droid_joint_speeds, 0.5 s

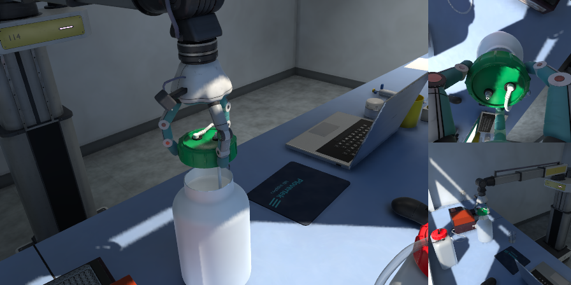R joints -1 269 240 0 -90 -167, 1000 10 293, 1 0 -100, -98 21 -1, 90, tips 0 -55 146, 44 26 146, -45 27 146. Torso joints 960. Camera 1446 -327 593, -69 55 -47, 65 76 -7

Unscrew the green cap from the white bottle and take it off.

[0.00, 0.000, 0.000, 0.00, 0.00, 0.00, 0.47, 0.000, 0.000, 0.000, -0.002, 0.000, 0.001, -0.001, -0.003, 0.000, -0.004]
